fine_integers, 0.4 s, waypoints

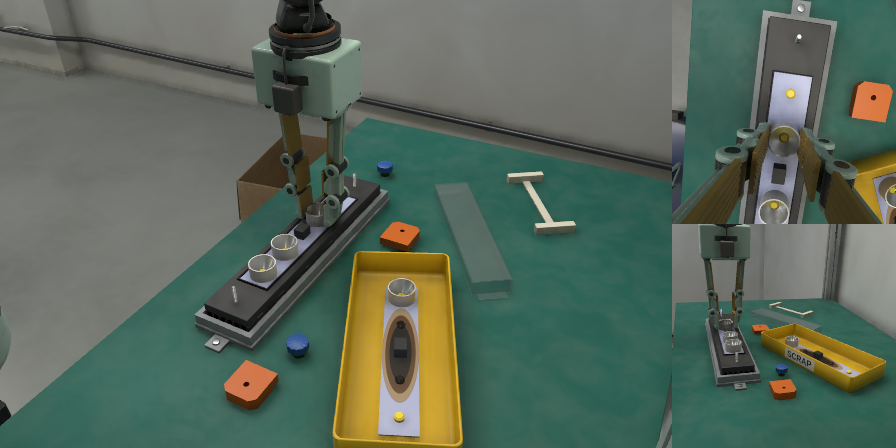R 414 -488 70, 0 0 -100, -1 -100 0, 35. Camera -242 -914 578, 70 42 -57, 49 -87 -4
41380,-48788,6967,-31403,219,-28,3481

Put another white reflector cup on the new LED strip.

41382,-48789,6868,-31409,215,-27,5111
